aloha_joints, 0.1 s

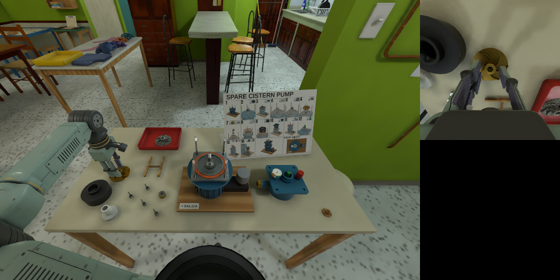R joints -84 92 91 84 88 89 90, 656 391 39, 0 0 -100, 100 0 0, 37. Torso joints 617. Base. Head 0 43. Camera 239 0 592, 73 0 -68, 0 -100 0
[-1.472, 1.608, 1.588, 1.469, 1.533, 1.560, 1.576, 0.31, 0.617, 0.000, 0.000, 0.000, 0.001, 0.751]

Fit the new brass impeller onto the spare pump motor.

[-1.472, 1.597, 1.599, 1.470, 1.543, 1.548, 1.575, 0.31, 0.618, 0.000, 0.000, 0.000, 0.001, 0.750]
